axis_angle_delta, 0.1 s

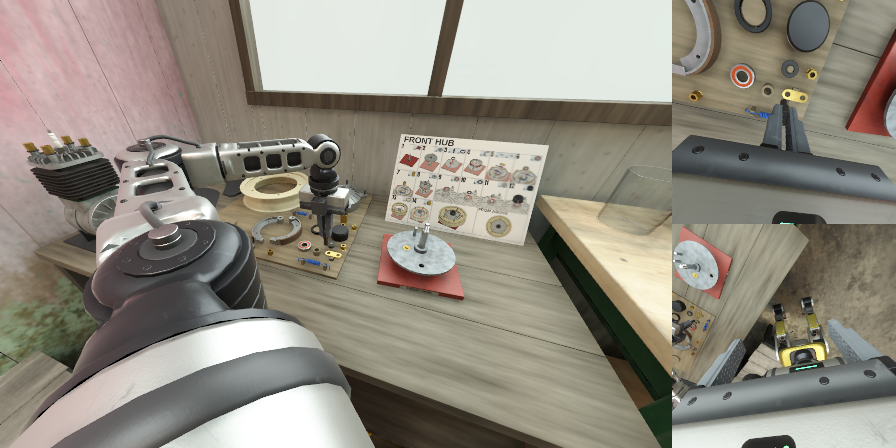R 340 25 488, 0 0 -100, 0 -100 0, 110. L 302 500 97, 0 0 -100, 67 -74 0, 7. Base. Head 60 35. Camera 84 76 447, 42 71 -57, 86 -51 0

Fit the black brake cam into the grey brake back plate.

right position: 0.0 0.0 0.0
left position: 3.3 -3.7 1.2; rotation: 0.00 0.00 1.00 1.0; gripper: 0.0
head: -0.1 0.0
